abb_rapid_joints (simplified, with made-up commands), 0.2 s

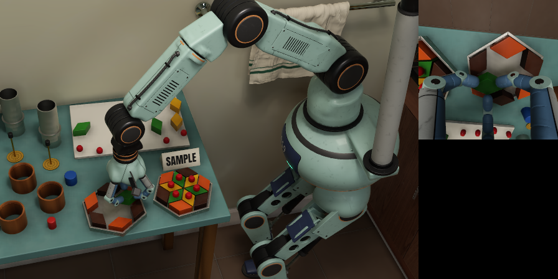R joints -13 42 84 -3 45 37, 538 136 51, 0 1 -100, 93 -37 0, 32, tips 0 -25 132, 20 11 132, -22 12 133. Torso joints 250. Base. Camera 638 1125 1248, -21 -68 -70, -97 22 8
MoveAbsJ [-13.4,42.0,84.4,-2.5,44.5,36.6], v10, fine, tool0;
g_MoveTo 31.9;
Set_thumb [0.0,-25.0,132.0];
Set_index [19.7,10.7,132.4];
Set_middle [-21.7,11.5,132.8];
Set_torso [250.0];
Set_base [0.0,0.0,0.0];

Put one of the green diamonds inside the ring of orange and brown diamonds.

MoveAbsJ [-13.4,42.8,84.3,-2.7,43.8,36.2], v50, fine, tool0;
g_MoveTo 17.3;
Set_thumb [0.0,-23.6,131.2];
Set_index [15.8,10.7,130.6];
Set_middle [-16.0,8.8,129.8];
Set_base [0.1,0.0,0.0];
